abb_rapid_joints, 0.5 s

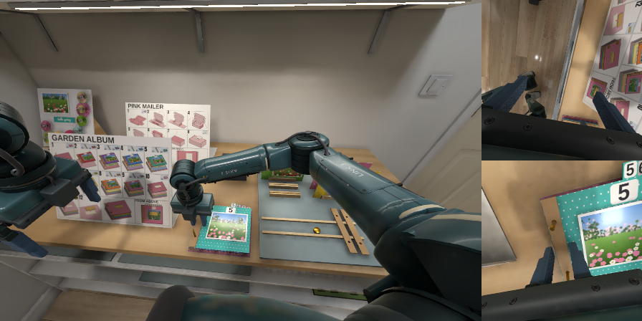R joints 81 14 -98 91 -100 81 -77, 436 -2 36, 1 -1 -100, -42 -91 0, 26. L joints 132 48 -125 118 -74 82 125, 402 232 220, 7 14 -99, 90 -44 0, 108. Torso joints 370. Base. Camera 111 -30 512, 75 -27 -61, -34 -94 0
T_ROB_R: MoveAbsJ [81.3,14.0,-97.5,90.6,-99.6,81.0,-76.9], vmax, fine, tool0;
T_ROB_R: g_MoveTo 25.9;
T_ROB_L: MoveAbsJ [132.4,47.5,-124.9,118.2,-73.8,81.8,124.8], vmax, fine, tool0;
T_ROB_L: g_MoveTo 108.1;
Set_torso [370.5];
Set_base [0.0,0.0,0.0];

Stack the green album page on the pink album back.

T_ROB_R: MoveAbsJ [85.2,17.2,-94.6,93.9,-95.9,84.8,-73.9], vmax, fine, tool0;
T_ROB_L: MoveAbsJ [132.4,47.4,-124.8,118.2,-73.8,81.8,124.9], vmax, fine, tool0;
Set_base [0.1,0.2,0.0];
